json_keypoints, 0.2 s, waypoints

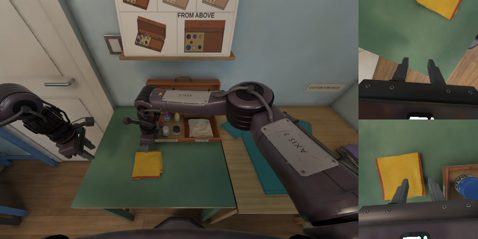R 466 156 876, -7 21 -98, 100 1 -7, 40. L 397 357 943, 5 -13 -99, -94 -35 0, 40. Base. Head 0 48. Camera 134 4 1434, 67 0 -75, 0 -100 0
{"right": {"points": [474.9, 131.4, 993.1, 436.4, 156.1, 878.2, 496.5, 156.4, 873.9]}, "left": {"points": [391.1, 372.4, 1061.7, 368.8, 346.5, 942.9, 424.7, 367.1, 942.8]}, "base": [0.0, 0.0, 0.000], "head": [0.000, 0.838]}

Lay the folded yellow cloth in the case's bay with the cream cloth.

{"right": {"points": [474.9, 134.9, 977.3, 435.6, 158.4, 862.4, 495.7, 160.3, 858.0]}, "left": {"points": [391.1, 372.4, 1061.7, 368.8, 346.5, 942.9, 424.8, 367.1, 942.9]}, "base": [0.0, -0.1, 0.000]}
